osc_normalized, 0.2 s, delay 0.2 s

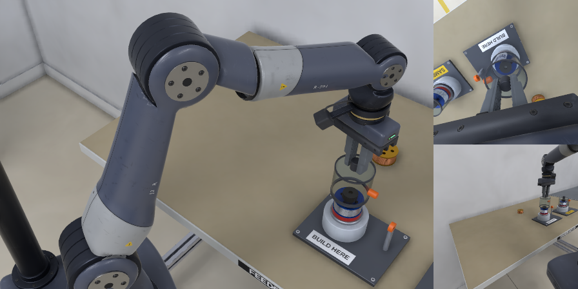R 544 -22 196, 1 1 -100, -20 98 0, 18. Base. Camera 49 -527 891, 29 66 -69, 90 -43 -4

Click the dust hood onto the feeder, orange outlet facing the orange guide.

[0.000, 0.000, -0.118, 0.000, 0.000, 0.000, 0.98, 0.000, 0.000, 0.000]
